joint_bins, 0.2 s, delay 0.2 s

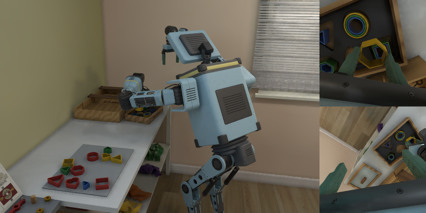R joints 145 3 -71 73 -67 116 -100, 432 20 411, 0 0 -100, 0 100 0, 110. L joints 101 40 -68 97 79 -103 52, 532 223 98, -1 0 -100, 3 100 0, 49. Torso joints 399. Base. Camera -1164 1330 841, 75 -57 -35, -60 -80 1

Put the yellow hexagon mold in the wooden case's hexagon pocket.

128 128 128 128 128 128 128 255 136 99 121 88 124 133 121 102 128 128 128 128
